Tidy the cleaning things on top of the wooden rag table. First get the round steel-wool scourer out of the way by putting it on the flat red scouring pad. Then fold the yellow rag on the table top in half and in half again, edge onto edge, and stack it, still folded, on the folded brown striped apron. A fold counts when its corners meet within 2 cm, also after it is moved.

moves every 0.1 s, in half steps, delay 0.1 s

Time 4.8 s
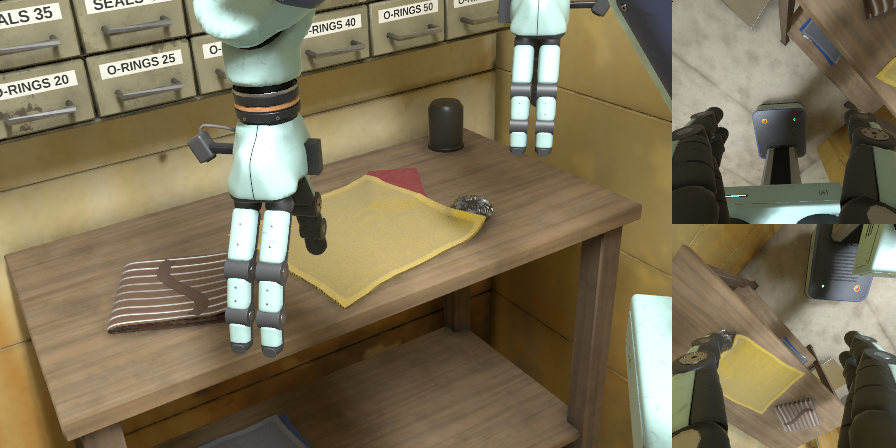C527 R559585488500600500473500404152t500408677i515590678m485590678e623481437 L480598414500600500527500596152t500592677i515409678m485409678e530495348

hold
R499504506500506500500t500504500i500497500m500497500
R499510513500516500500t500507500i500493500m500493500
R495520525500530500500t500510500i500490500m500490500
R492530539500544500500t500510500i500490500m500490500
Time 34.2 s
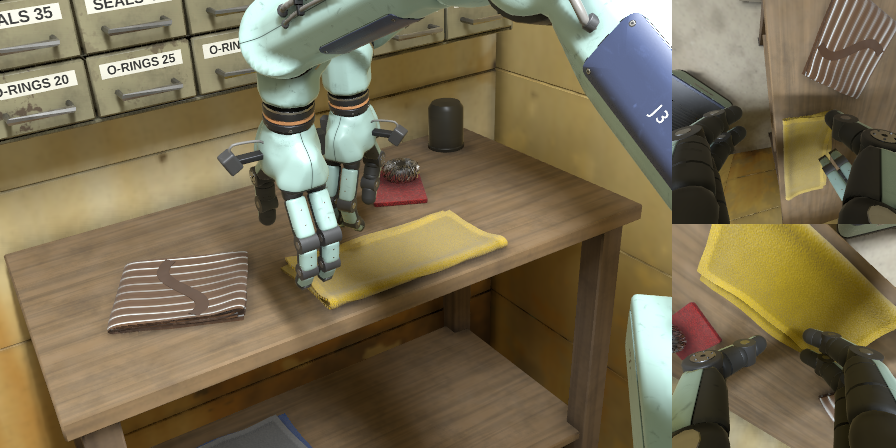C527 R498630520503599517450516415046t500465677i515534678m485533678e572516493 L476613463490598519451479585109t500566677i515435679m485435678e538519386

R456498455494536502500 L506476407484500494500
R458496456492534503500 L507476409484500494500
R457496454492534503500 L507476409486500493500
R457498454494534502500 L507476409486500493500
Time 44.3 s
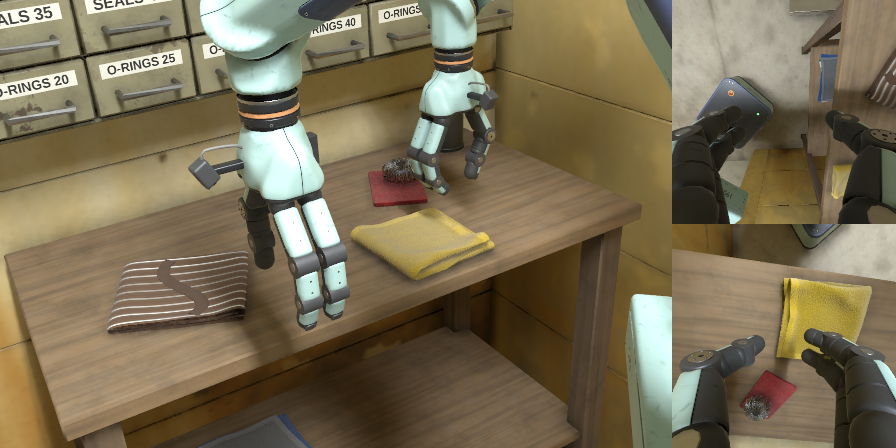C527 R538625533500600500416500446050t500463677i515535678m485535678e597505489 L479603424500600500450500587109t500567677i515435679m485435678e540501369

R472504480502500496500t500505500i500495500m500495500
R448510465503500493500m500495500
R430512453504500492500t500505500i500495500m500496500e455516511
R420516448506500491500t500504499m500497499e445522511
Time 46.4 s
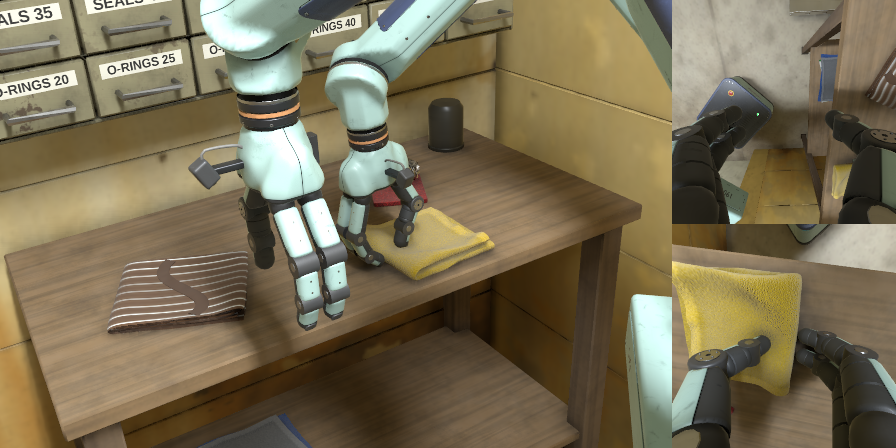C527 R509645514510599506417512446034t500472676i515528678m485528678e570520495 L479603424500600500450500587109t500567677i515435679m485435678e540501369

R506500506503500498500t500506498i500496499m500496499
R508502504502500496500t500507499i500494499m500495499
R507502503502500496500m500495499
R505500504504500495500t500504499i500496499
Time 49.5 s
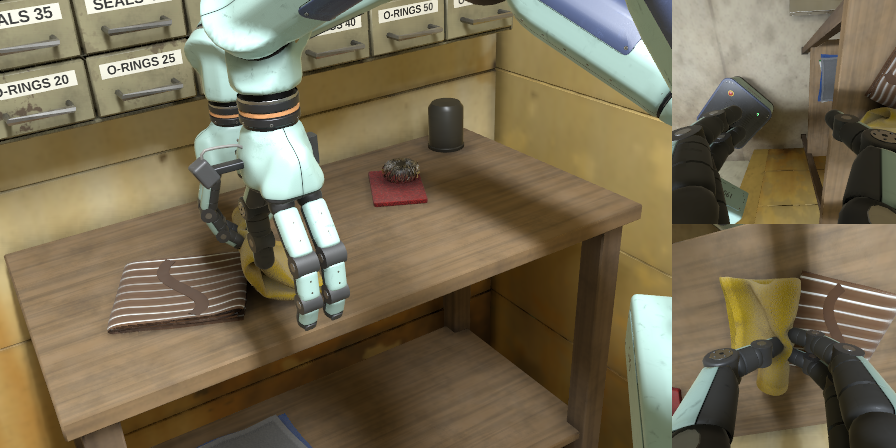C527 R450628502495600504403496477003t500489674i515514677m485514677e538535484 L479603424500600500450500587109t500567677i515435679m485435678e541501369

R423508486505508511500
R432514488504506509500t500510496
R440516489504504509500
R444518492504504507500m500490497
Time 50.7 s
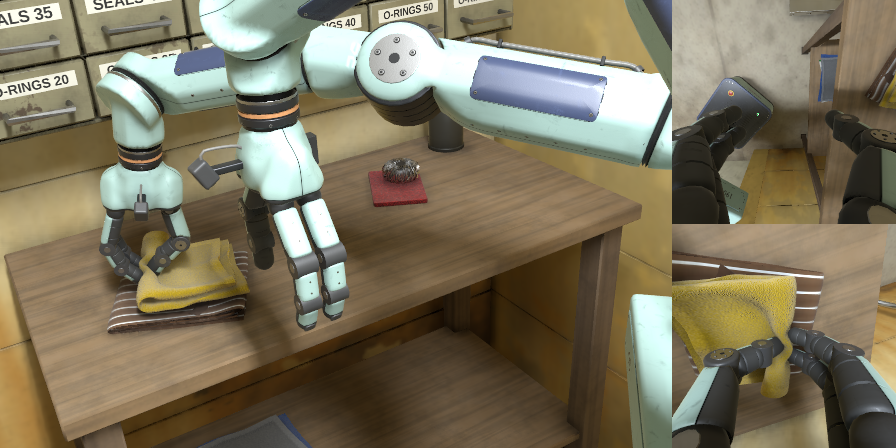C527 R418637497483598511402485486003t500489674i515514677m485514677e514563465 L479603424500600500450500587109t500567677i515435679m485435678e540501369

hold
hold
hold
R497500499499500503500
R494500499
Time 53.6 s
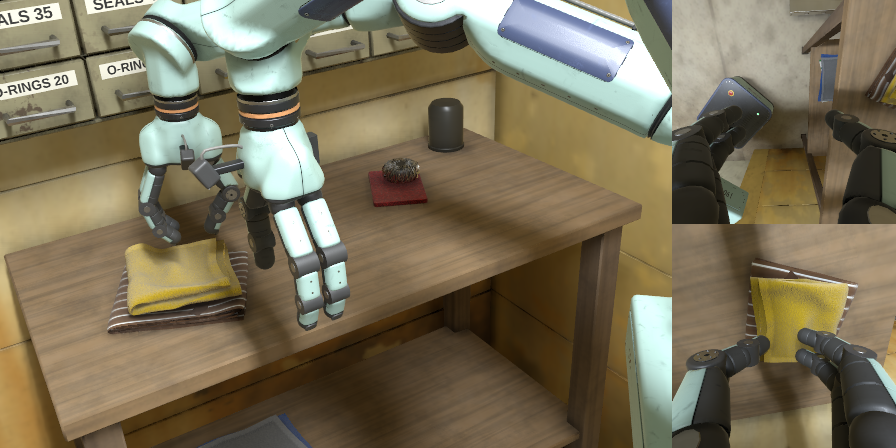C527 R437623501494600506403496476031t500471676i515525678m485525678e527544476 L479603424500600500450500587109t500567677i515435679m485435678e541501369

hold
hold
R492508498t500502500i500499500m500499500
R482520495t500505500i500496500m500496500
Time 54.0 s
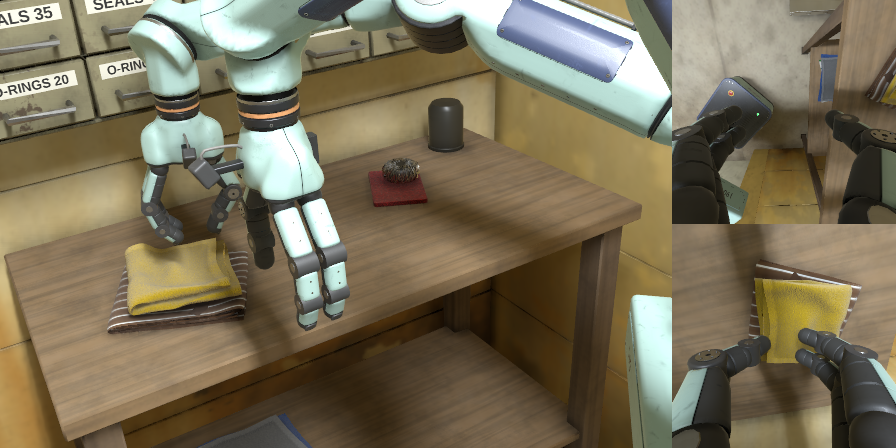C527 R437623501495600506403496476034t500471677i515528678m485527678e526545475 L479603424500600500450500587109t500567677i515435679m485435678e541501369

R474536491
R473548492t500505500i500496500m500496500
R477550494i500496500m500496500
R483546497t500502499i500499500m500499500
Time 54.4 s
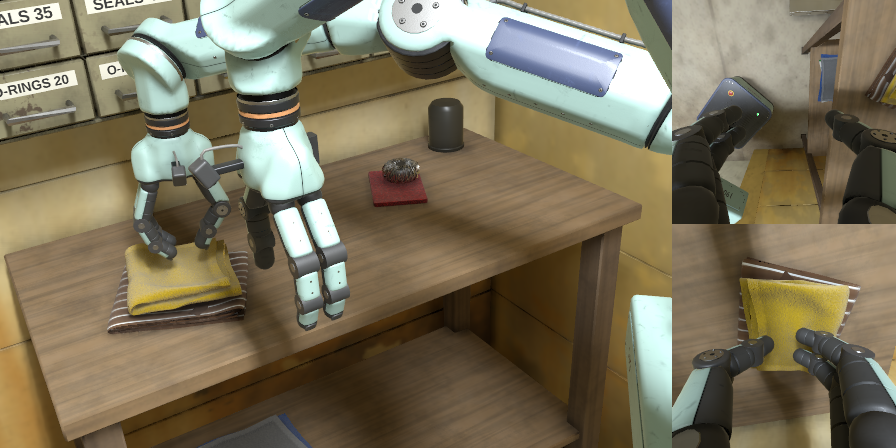C527 R433630500495600506403497476025t500476677i515524678m485523678e521552472 L479603424500600500450500587109t500567677i515435679m485435678e541501369

R492534498t500507498i500496499m500495499
R500522500t500501500i500498500m500499500
R506510501t500501500i500499500m500499500
R511504502t500504499i500496499m500496499
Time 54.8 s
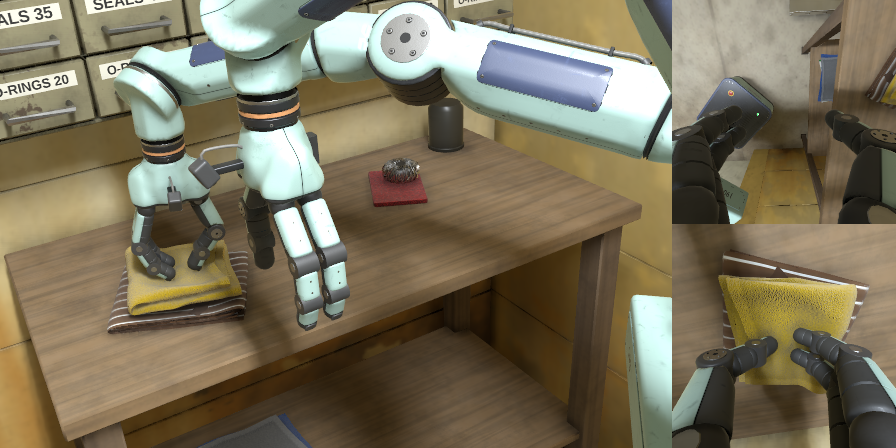C527 R431638499495600506403497476017t500481675i515521677m485520677e519558471 L479603424500600500450500587109t500567677i515435679m485435678e541501369

R517502503t500505499i500495499
R521502506t500503499i500496499
R521502506t500500501m500498500
R521498506t500498501i500499500
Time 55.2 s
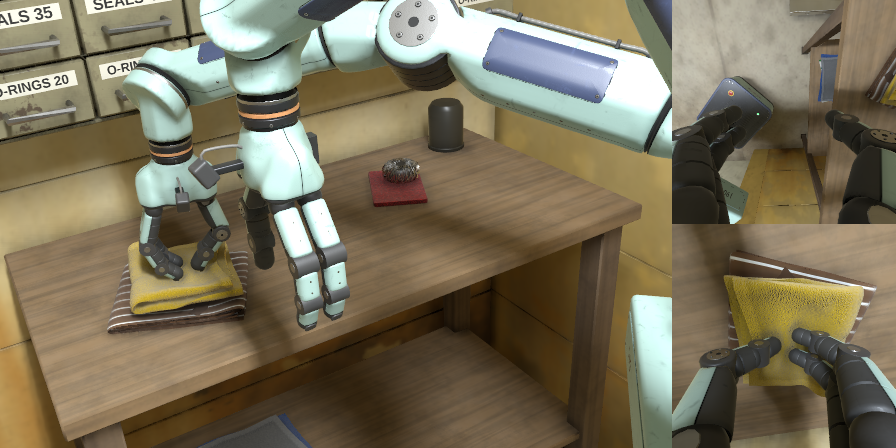C527 R433638500495600506403496476010t500486674i515519677m485517677e522554474 L479603424500600500450500587109t500567677i515435679m485435678e540501369

R517484503t500497502m500500501
R511466502t500497501i500500501m500501500
R508448502t500487503i500510502m500511502
R510438501499498498500t500469502i500528502m500529502
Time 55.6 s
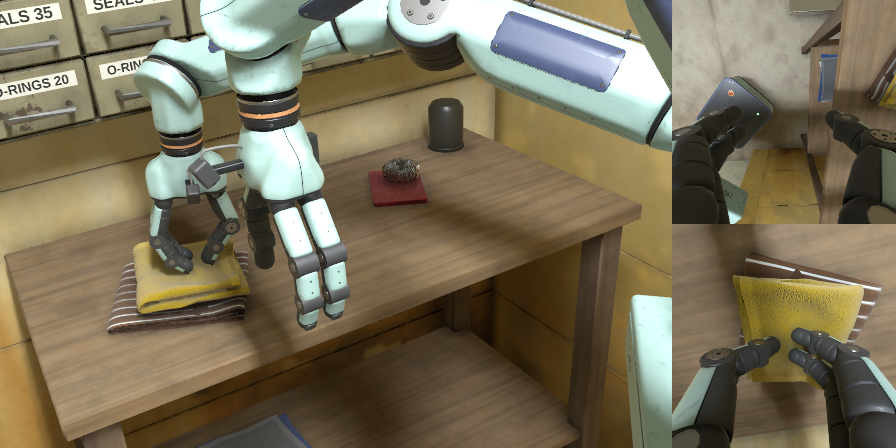C527 R437634501495600506403496476013t500483676i515519678m485518677e526547476 L479603425500600500450500587109t500567677i515435679m485435678e541501369

R530432502498500497500t500464502i500533502m500533502
R550430503495500496500t500467499i500530499m500533499
R563428504492500496500i500519498e553440525
R565430504491500494500
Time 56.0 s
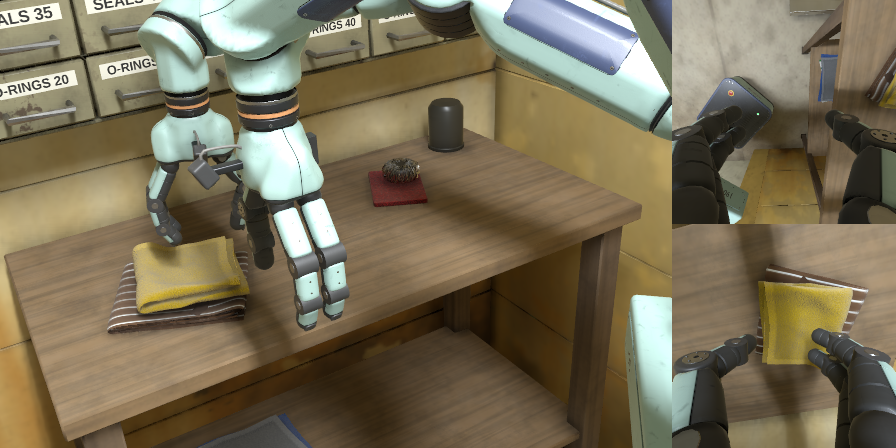C527 R443621501496600505403497476080t500447678i515550680m485550680e531538477 L479603424500600500450500587109t500567677i515435679m485435678e540501369

R555440504494500494500i500505499
R542454501497500495500
R523476499
hold
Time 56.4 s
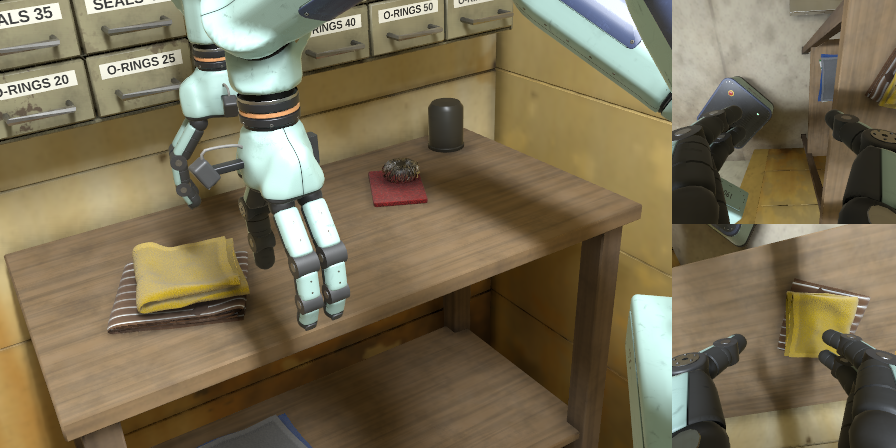C527 R455608502499600501403499476100t500438677i515560678m485560678e541527481 L479603424500600500450500587109t500567677i515435679m485435678e540501369

R501502502499500498500
R500500500
R502500499t500499500
R509500499500496500500t500496500i500504500m500504500
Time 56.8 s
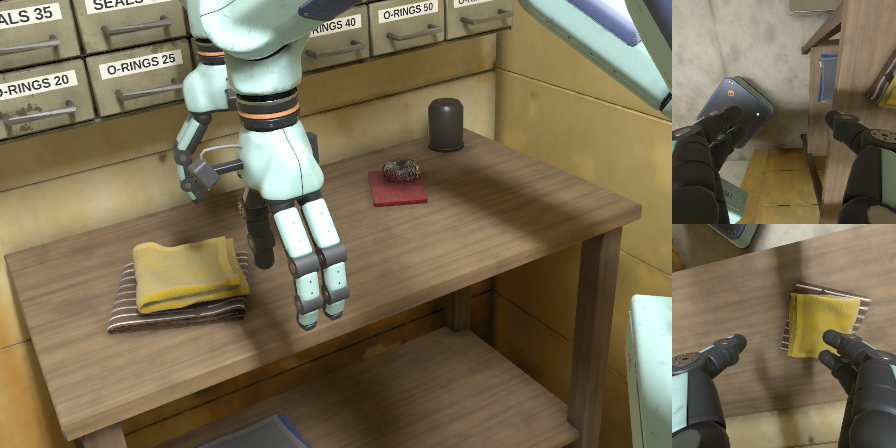C527 R456607502500600500403500476100t500438677i515560678m485560678e542527481 L479603424500600500450500587109t500567677i515435679m485435678e540501369

R520500501500488500500t500492500i500508500m500508500
R535498503500480500500t500490500i500510500m500510500
R548498504500472500500t500489500i500511500m500511500
R555498504500468500500i500508500m500508500
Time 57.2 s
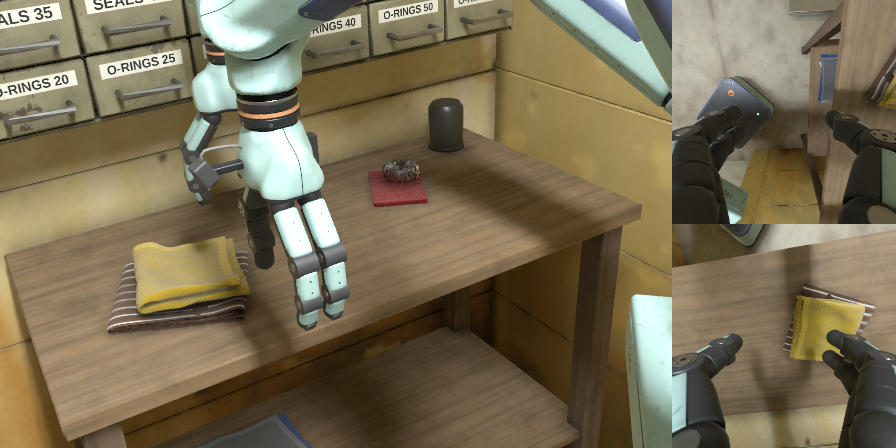C527 R460607502500600500405500468114t500431677i515567678m485567678e546524482 L479603424500600500450500587109t500567677i515435679m485435678e540501369

R560500503499466498500
R561500505499464498500t500498500
R561498505500464500500
R561498505500464500500
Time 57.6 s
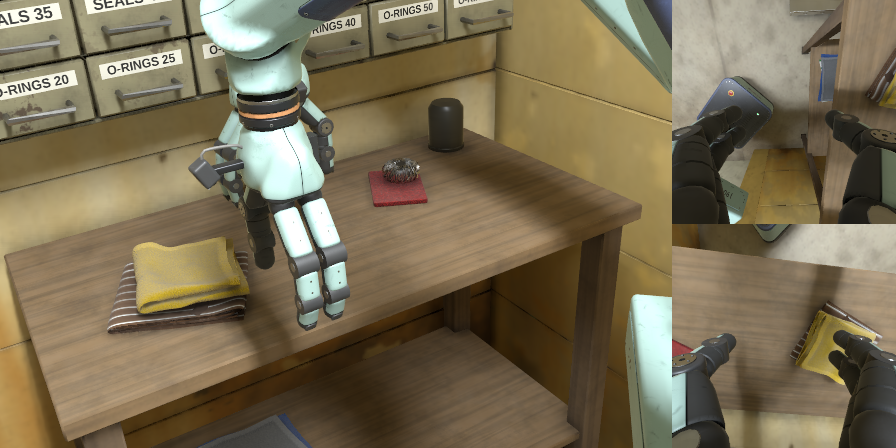C527 R474607504500600500419500442129t500423677i515575678m485575678e560515486 L479603424500600500450500587109t500567677i515435679m485435678e540501369

R563500504499464498500e554478512
R561500505499464498500
R561500505499466498500
R557498503500468500500
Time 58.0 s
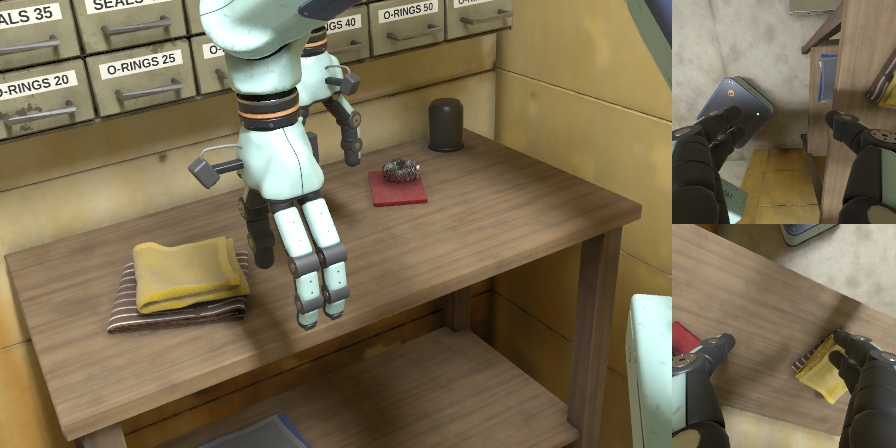C527 R486607505500600500435500424130t500423677i515575678m485575678e569511487 L479603424500600500450500587109t500567677i515435679m485435678e540501369

R553498503500470500500
R540500502499476498500
R526500502499484498500
R511500502
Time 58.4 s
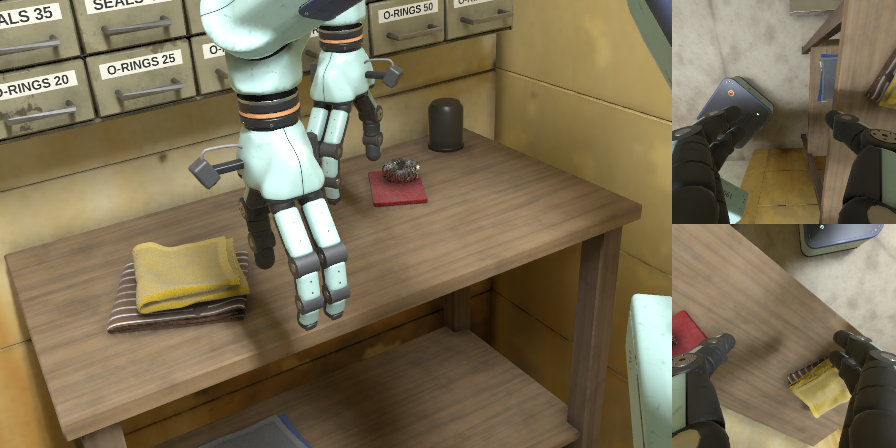C527 R498607505500600500455500411130t500423677i515575678m485575678e579506486 L480603424500600500450500587109t500567677i515435679m485435678e540501369

hold
hold
hold
hold
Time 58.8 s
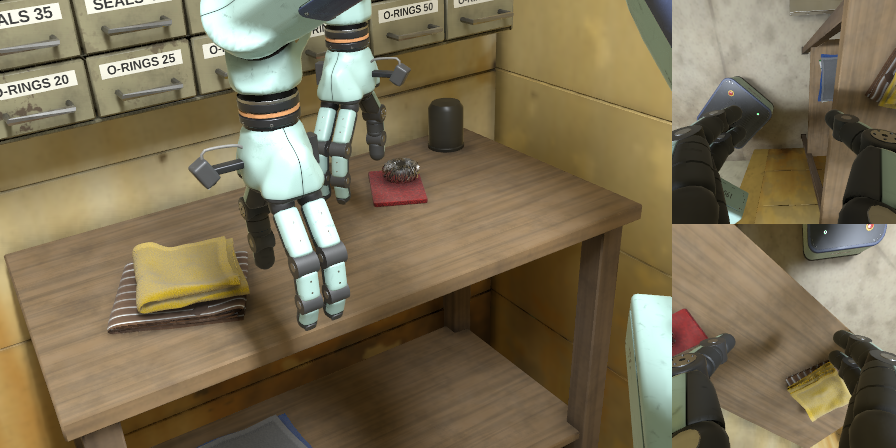C527 R499607506500600500456500410130t500423677i515575678m485575678e579506486 L479603424500600500450500587109t500567677i515435679m485435678e540501369

hold
hold
hold
hold
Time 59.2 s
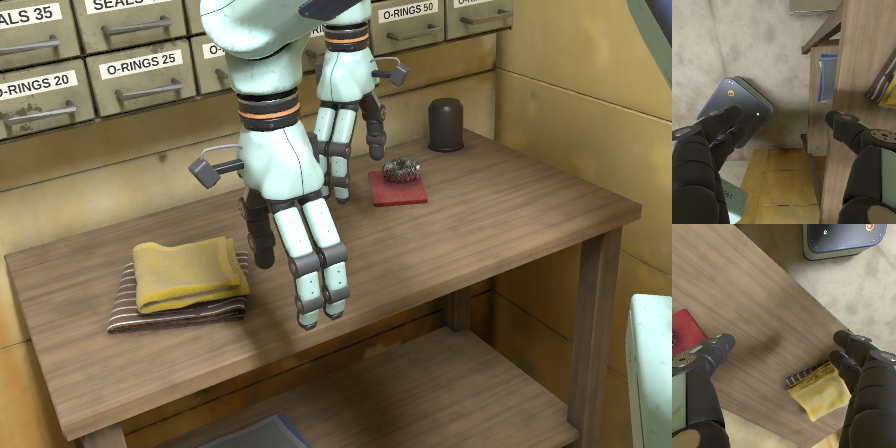C527 R499607506500600500456500410130t500423677i515575678m485575678e579506486 L479603424500600500450500587109t500567677i515435679m485435678e540501369

hold
hold
hold
hold
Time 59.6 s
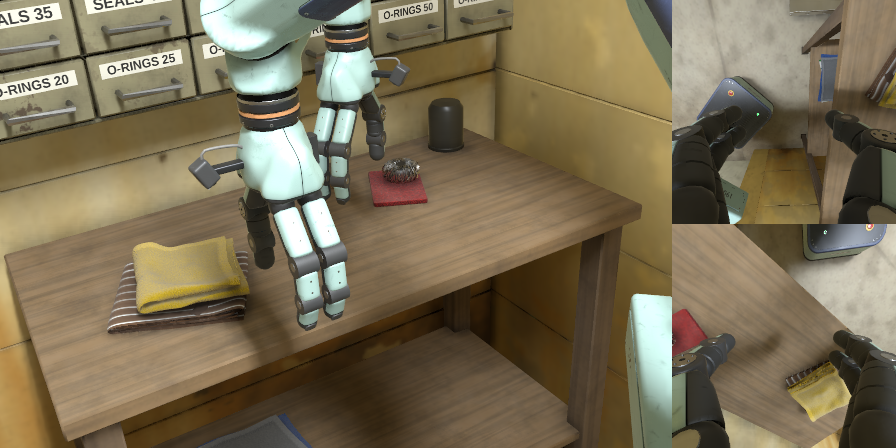C527 R499607506500600500456500410130t500423677i515575678m485575678e579506486 L479603424500600500450500587109t500567677i515435679m485435678e540501369

done
